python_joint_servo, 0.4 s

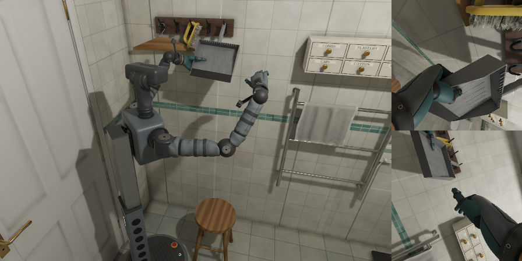R joints 87 38 -22 68 95 -66 -59, 590 -197 1463, 79 35 -50, 9 75 66, 0, tips 64 96 81, 21 80 125, 5 80 125, -12 81 121, -33 81 110. L joints 100 48 -39 105 57 -98 162, 514 215 1495, 86 -51 4, -41 -64 65, 0, tips 15 -39 123, 22 -53 125, 4 -51 125, -12 -49 120, -27 -49 108. Torso joints 848. Camera -278 -1067 1939, 42 74 -52, 87 -50 -1
right.servo_j([1.527, 0.670, -0.383, 1.180, 1.653, -1.159, -1.022])
right.gripper.move(0.000)
right.move_thumb(0.064, 0.096, 0.081)
right.move_index(0.021, 0.080, 0.125)
right.move_middle(0.005, 0.080, 0.125)
right.move_ring(-0.012, 0.081, 0.121)
right.move_little(-0.033, 0.081, 0.110)
left.servo_j([1.753, 0.845, -0.684, 1.837, 0.995, -1.706, 2.836])
left.gripper.move(0.000)
left.move_thumb(0.015, -0.039, 0.123)
left.move_index(0.022, -0.053, 0.125)
left.move_middle(0.004, -0.051, 0.125)
left.move_ring(-0.012, -0.049, 0.120)
left.move_little(-0.027, -0.049, 0.108)
torso.move(0.848)

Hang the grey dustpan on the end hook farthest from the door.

right.move_little(-0.034, 0.081, 0.109)
left.servo_j([1.752, 0.844, -0.683, 1.839, 0.992, -1.703, 2.840])
left.gripper.move(0.004)
left.move_thumb(0.015, -0.036, 0.123)
left.move_index(0.021, -0.056, 0.125)
left.move_middle(0.003, -0.054, 0.125)
left.move_ring(-0.012, -0.052, 0.121)
left.move_little(-0.028, -0.052, 0.108)
